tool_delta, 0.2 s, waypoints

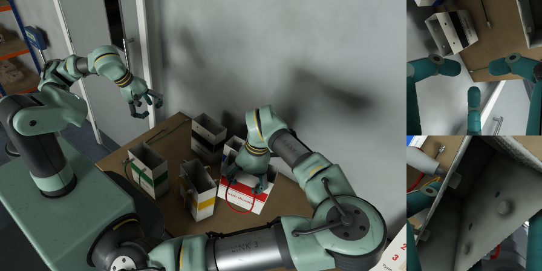R 165 612 473, 2 100 8, -40 8 -91, 66, tips 0 -50 146, 29 22 145, -32 20 145. L -152 584 762, 48 86 18, -53 45 -72, 37, tips 0 27 132, 23 -13 132, -23 -13 132. Base. Camera 1801, 4 68 73, 100 -6 0

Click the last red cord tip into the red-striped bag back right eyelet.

R525540571492502527485t500512498i497496499m503491499 L500500500500500500503t500500500i502499501m499499501 B500500500
